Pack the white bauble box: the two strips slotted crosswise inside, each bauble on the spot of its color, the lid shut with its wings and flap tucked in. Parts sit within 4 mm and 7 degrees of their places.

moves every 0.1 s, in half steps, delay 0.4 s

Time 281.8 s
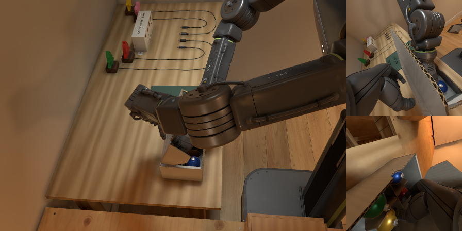C551 R482729402452584526476516404012t512522604i513557605m505537562r492534555l482533550e537648468 L473698395509596474495474404026t512487604i512434605m505463562r492466556l482467550e506608338

R499496494
R499496494
R501496494
R502494498
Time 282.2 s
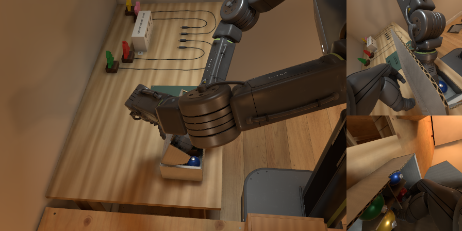C551 R482729401452584526476516404012t512522604i513557605m505537562r492534555l482533550e536648467 L473698395509596474495474404026t512487604i512434605m505463562r492466556l482467550e506608338

R504492503
R504486503
R506482503498500502500
R504482499492504503500
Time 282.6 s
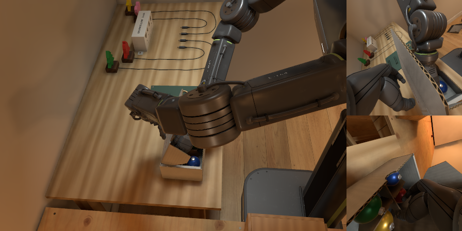C551 R481729400452584526476516404012t512522604i513557605m505537562r492534555l482533550e536647467 L473698395509596474495474404026t512487604i512434605m505463562r492466556l482467550e506608338

R503486494483508508500
R500492488472514512500
R498496484466516516500
R496498481459518517500
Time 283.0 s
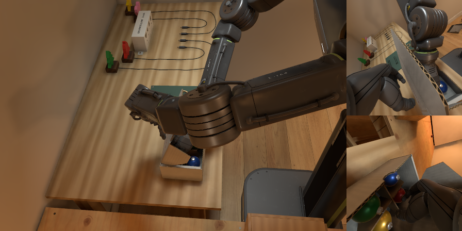C551 R482726400452584525475514404012t512522604i513557605m505537562r492534555l482533550e536647469 L473698395509596474495474404026t512487604i512434605m505463562r492466556l482467550e506608338

R494500481457520518500
R494500485459520519500
R498502488465518518500
R499506492476512513500
